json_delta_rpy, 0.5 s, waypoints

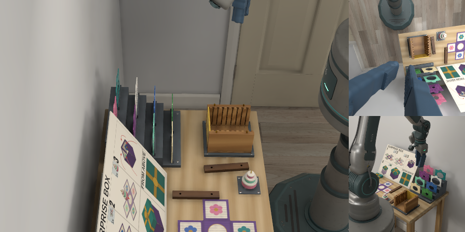R 469 51 1192, 3 7 -100, 35 93 7, 18. Camera 576 1346 2122, 3 -69 -72, -100 -7 2

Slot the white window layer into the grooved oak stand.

{"arm": {"position": {"x": 36.0, "y": 61.6, "z": 9.2}, "rotation": {"roll": 6.7, "pitch": -2.4, "yaw": -35.3}}}
